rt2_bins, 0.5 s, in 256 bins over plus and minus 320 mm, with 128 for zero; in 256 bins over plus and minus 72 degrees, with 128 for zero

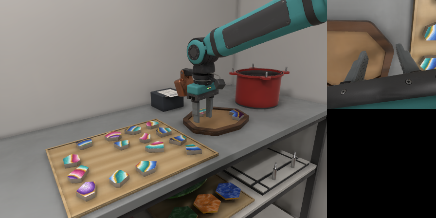R 527 -9 64, 0 -1 -100, -3 100 -1, 55. Camera 23 556 359, 74 -58 -33, -63 -78 -4

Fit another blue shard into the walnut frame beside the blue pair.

0 125 164 123 128 128 150 127
